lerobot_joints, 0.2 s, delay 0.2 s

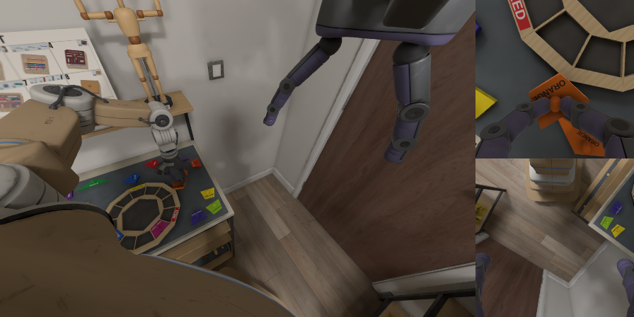R joints 151 -17 -137 55 77 99 -148, 283 24 530, -1 0 -100, 0 100 0, 126, tips 0 -74 146, 0 74 147. L joints 87 62 -113 88 -70 4 37, 318 471 80, -13 -3 -99, -21 98 0, 7, tips 0 13 146, 0 -11 147. Torso joints 600. Base. Camera 87 42 651, 61 33 -72, 48 -88 0
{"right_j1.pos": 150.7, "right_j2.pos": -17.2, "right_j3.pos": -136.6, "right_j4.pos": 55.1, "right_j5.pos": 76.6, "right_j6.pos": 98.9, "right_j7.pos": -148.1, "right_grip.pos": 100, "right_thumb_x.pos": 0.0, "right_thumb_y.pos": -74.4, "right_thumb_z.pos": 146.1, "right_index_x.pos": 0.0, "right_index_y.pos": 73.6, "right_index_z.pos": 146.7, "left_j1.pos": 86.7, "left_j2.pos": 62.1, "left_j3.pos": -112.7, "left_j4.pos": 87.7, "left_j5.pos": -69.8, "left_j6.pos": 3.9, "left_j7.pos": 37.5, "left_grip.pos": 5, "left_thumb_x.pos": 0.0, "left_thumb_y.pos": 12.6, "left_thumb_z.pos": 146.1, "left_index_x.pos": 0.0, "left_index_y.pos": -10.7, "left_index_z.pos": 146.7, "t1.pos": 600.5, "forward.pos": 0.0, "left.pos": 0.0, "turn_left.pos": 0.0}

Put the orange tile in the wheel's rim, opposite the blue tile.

{"right_j1.pos": 150.6, "right_j2.pos": -17.3, "right_j3.pos": -136.7, "right_j4.pos": 55.0, "right_j5.pos": 76.8, "right_j6.pos": 98.8, "right_j7.pos": -148.1, "right_grip.pos": 100, "right_thumb_x.pos": 0.0, "right_thumb_y.pos": -74.4, "right_thumb_z.pos": 146.1, "right_index_x.pos": 0.0, "right_index_y.pos": 73.6, "right_index_z.pos": 146.8, "left_j1.pos": 90.5, "left_j2.pos": 71.3, "left_j3.pos": -117.8, "left_j4.pos": 96.3, "left_j5.pos": -69.9, "left_j6.pos": -2.9, "left_j7.pos": 1.1, "left_grip.pos": 0, "left_thumb_x.pos": 0.0, "left_thumb_y.pos": 1.0, "left_thumb_z.pos": 141.3, "left_index_x.pos": 0.0, "left_index_y.pos": 6.1, "left_index_z.pos": 138.9, "t1.pos": 600.8, "forward.pos": 0.0, "left.pos": 0.0, "turn_left.pos": 0.0}
